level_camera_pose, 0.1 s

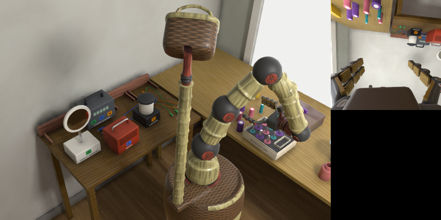R 453 1177 1400, -63 12 77, -75 16 -64, 132. Base. Camera 2221, 1 65 76, 100 -2 0
R613794600437512577425516436132 B500500500

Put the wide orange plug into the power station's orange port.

R609799604439520577430530436092
